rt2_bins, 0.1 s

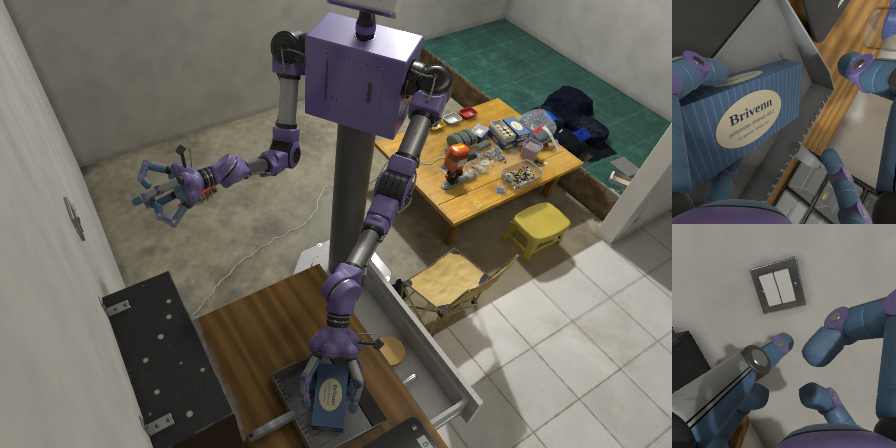R 781 -345 449, 86 -49 10, -17 -48 -86, 14, tips 0 0 179, 34 0 132, 0 34 132, -34 0 132. L 964 314 206, 70 23 -67, 23 82 53, 137, tips 0 80 179, 77 -6 179, 6 -77 179, -79 0 179. Camera 1441 464 1443, -62 -22 -75, -39 92 5

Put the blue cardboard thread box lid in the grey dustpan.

0 128 128 128 128 128 128 235 128 128 128 128 128 128 128 128 128 128 128 128 129 128 128 128 128 128 73 128 128 128 129 128 128 128 128 128 128 128 128
